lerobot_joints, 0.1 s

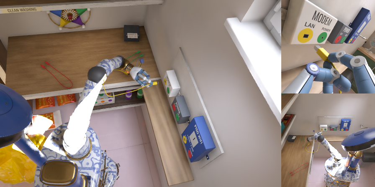R joints 21 48 -1 82 -80 100 -137, 421 -405 1069, -58 -81 0, -81 58 -3, 15, tips 0 28 101, 8 4 143, -9 4 143. Torso joints 496. Base. Camera -361 -219 2236, 51 -9 -85, 2 -99 11
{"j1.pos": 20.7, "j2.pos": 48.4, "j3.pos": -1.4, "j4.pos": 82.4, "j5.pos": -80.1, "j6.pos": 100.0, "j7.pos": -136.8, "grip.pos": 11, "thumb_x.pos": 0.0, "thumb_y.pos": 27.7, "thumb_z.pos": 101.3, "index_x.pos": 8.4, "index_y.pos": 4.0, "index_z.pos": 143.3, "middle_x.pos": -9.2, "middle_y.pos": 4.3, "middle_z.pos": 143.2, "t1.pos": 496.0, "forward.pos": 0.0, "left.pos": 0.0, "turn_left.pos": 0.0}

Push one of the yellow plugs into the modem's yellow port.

{"j1.pos": 21.2, "j2.pos": 49.1, "j3.pos": -1.7, "j4.pos": 80.9, "j5.pos": -80.6, "j6.pos": 99.3, "j7.pos": -137.7, "grip.pos": 0, "thumb_x.pos": 0.0, "thumb_y.pos": 27.7, "thumb_z.pos": 101.3, "index_x.pos": -0.5, "index_y.pos": 3.5, "index_z.pos": 138.9, "middle_x.pos": 0.5, "middle_y.pos": 2.6, "middle_z.pos": 138.2, "t1.pos": 496.0, "forward.pos": 0.0, "left.pos": -0.1, "turn_left.pos": 0.0}
